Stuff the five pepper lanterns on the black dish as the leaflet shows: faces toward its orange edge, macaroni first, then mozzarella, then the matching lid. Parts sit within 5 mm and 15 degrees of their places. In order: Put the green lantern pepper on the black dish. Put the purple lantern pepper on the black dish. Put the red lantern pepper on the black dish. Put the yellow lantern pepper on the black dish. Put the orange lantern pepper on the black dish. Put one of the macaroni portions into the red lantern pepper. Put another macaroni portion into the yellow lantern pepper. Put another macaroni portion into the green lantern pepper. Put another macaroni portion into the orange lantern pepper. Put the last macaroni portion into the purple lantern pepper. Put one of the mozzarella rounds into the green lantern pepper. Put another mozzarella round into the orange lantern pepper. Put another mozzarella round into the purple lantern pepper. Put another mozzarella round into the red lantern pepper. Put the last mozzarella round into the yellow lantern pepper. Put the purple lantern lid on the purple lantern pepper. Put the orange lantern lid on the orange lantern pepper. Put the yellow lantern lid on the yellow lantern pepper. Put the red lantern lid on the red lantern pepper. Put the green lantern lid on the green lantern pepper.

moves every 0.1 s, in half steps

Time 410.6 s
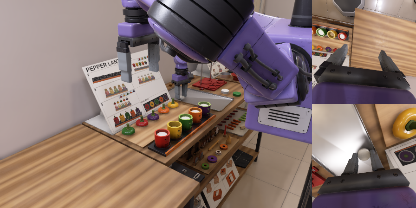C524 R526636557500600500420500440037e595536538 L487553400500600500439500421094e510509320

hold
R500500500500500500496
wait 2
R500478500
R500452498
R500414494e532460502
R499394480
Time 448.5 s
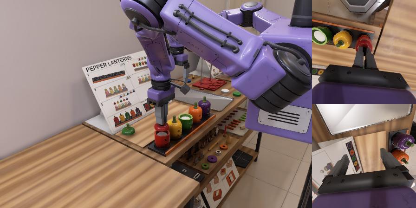C524 R518603532500600500579500438094e600529538 L500611442500600500438500422010e494507375

L502532500
L500524500
L500516498
L500508498
L500504498500500500520
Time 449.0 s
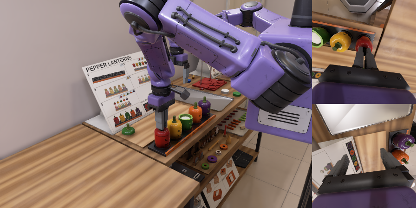C524 R518603532500600500579500438094e600529538 L500616442500600500438500422010e494509377

L502502500
hold
hold
hold
hold
L500478500e498498486
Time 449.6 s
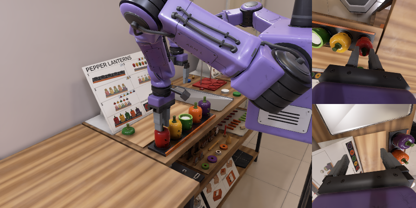C524 R518603532500600500579500438094e600529538 L500616442500600500438500422030e494509377

L495458503e503488479
L469450522e500494485
L437456545500502500500e496510507
L406474567e490530532
L388488580500504500500e486546549
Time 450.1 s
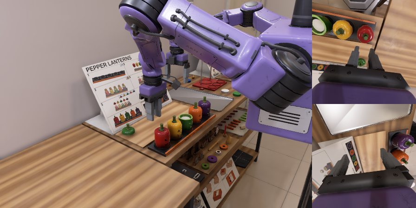C524 R518603532500600500579500438094e600529538 L490608449500600500437500422030e493510376

L380496587e487558561
L382504586500504500500e491566568
L390524580e494578574
L404546570
L432564548502502501500
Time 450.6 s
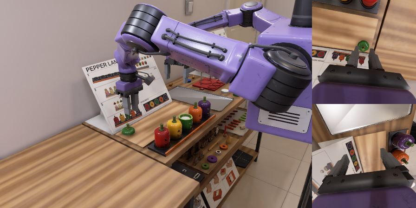C524 R518603532500600500579500438094e600529538 L469612465501600499436500423030e491523390

L460566529
L483550513
hold
hold
hold
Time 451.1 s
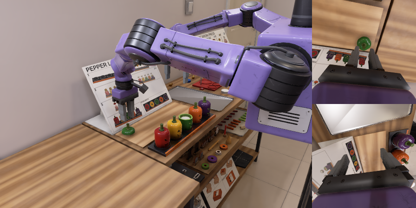C524 R518603532500600500579500438094e600529538 L465620467501600500435501424030e492531395

hold
hold
L500500498
hold
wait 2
L500518500500498500500
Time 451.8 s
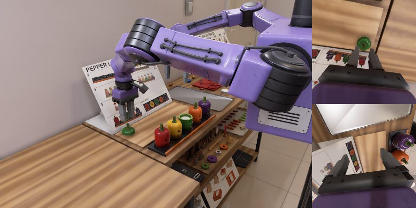C524 R518603532500600500579500438094e600529538 L465620467500600500435501424030e491531395

L500536500500496500500
L500552500500494500500
L500554500
L500542498500496500500
L502528500
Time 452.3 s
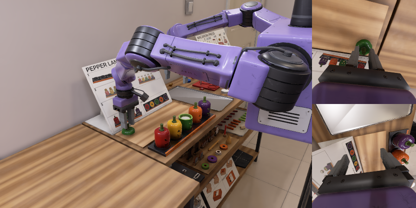C524 R518603532500600500579500438094e600529538 L465628467500600500438501422030e492535397

hold
L502506500
hold
hold
L500500500500500500478
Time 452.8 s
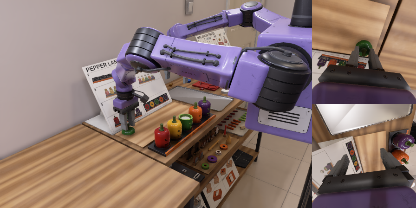C524 R518603532500600500579500438094e600529538 L465630467500600500438501422028e492536397

hold
hold
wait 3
L500478500e498490492
L500454500e497478486
L502418500e497456482
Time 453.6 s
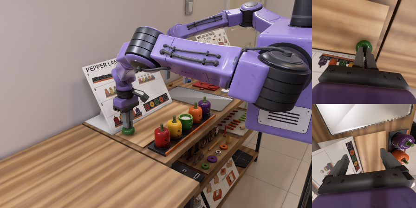C524 R518603532500600500579500438094e600529538 L465627467500600500438501422010e492535396

L510394499e503436481
L538390503e507428480
L572406506
L608438512
L631468512
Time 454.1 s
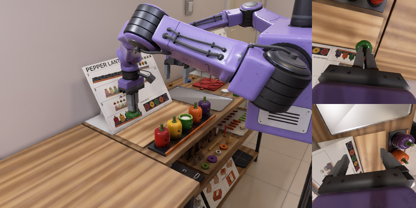C524 R518603532500600500579500438094e600529538 L474609468500600501438501422010e493522393

L644488513e529452515
L648498512e531458523
L648500514e534464528
L650500513e540466535
L646500512e543468539
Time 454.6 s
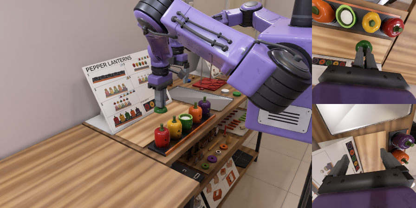C524 R518603532500600500579500438094e600529538 L502608471500600500438500422010e500513397

L639502512e545472540
L612510509e539482538
L583518508e529494532
L548518502e516502521
hold
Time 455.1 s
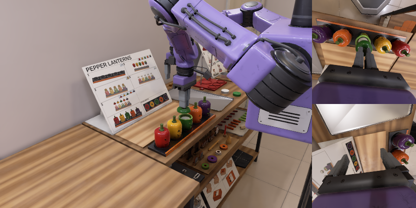C524 R518603532500600500579500438094e600529538 L522609473500600500438500421010e507509404

hold
L502500500
hold
hold
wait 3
L500510500
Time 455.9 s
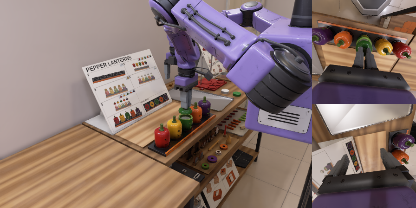C524 R518603532500600500579500438094e600529538 L524610473500600500438501422010e507510404

L502522500
L502532500
L502532500
L500524500
L500516500
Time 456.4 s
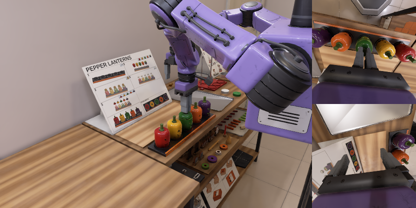C524 R518603532500600500579500438094e600529538 L524615473500600500438500422010e507512406

hold
L500504500500500500520
hold
L500500500
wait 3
L500474500
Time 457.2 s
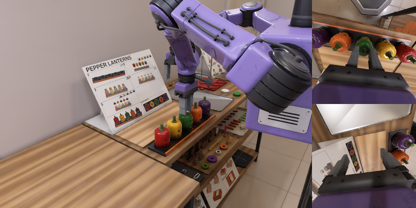C524 R518603532500600500579500438094e600529538 L524616473500600500438500422030e507512407

L500446500e499476480
L500404500e502458467
L500380500500500500540e506448457
L500378498500500500540e508448459
L501396498500500500540e510458466
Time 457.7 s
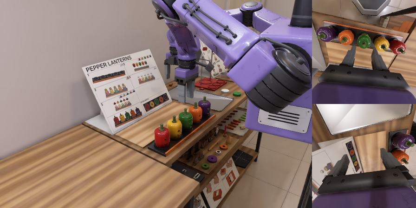C524 R518603532500600500579500438094e600529538 L524600473500600501438501421063e508505401

L502432500498500500531
hold
hold
hold
hold
